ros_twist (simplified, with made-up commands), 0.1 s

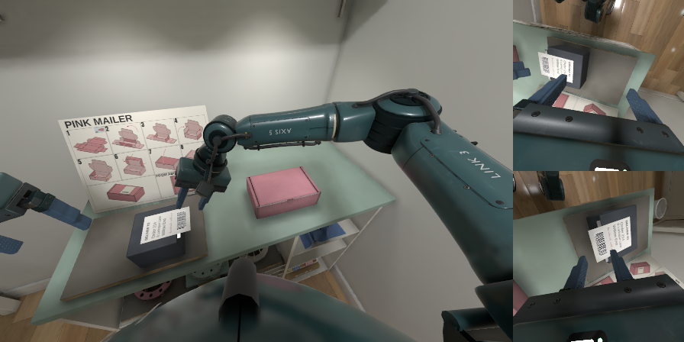R 383 141 142, -13 48 -87, -21 84 50, 42. L 281 349 212, 10 -15 -98, -21 96 -17, 110. Base. Camera 112 -6 494, 73 -5 -68, -7 -100 0

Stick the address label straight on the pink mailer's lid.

right_twist: {linear: {x: -0.034, y: 0.082, z: -0.120}, angular: {x: 0.00, y: 0.00, z: 0.00}}
right_gripper: {position: 0.043}
left_twist: {linear: {x: 0.000, y: 0.000, z: 0.000}, angular: {x: 0.00, y: 0.00, z: 0.00}}
left_gripper: {position: 0.110}
cmd_vel: {linear: {x: 0.000, y: 0.000}, angular: {z: 0.00}}
